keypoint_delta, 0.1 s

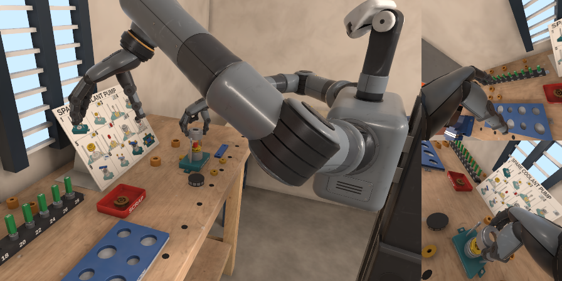R -37 451 1096, -1 100 -1, -98 -1 -19, 50, tips 16 13 124, 27 81 125, 6 79 125, -13 42 57. L -195 215 601, 0 100 0, 98 0 19, 96, tips 17 13 122, 29 -106 123, 6 -107 125, -18 -107 121. Base. Camera 588, 2 41 91, 100 -5 0

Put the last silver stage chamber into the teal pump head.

R500516499486500497515501503t502519498i499489499m500491498r500499500 L500500499 B500500500
